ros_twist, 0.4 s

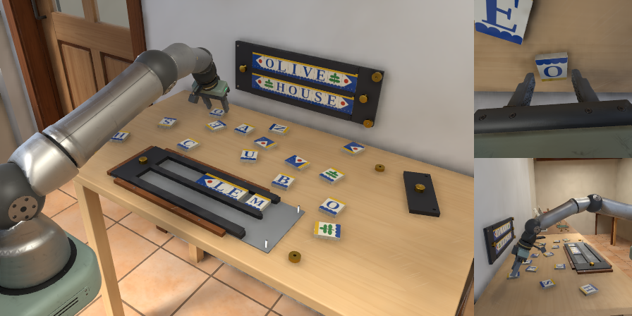R 825 156 891, 46 9 -88, -19 98 0, 56. Base. Camera -205 -672 1512, 69 50 -53, 59 -81 0

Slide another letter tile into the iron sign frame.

twist: {linear: {x: -0.002, y: 0.001, z: -0.028}, angular: {x: 0.00, y: 0.00, z: 0.00}}
gripper: {position: 0.056}
cmd_vel: {linear: {x: 0.000, y: 0.000}, angular: {z: 0.000}}
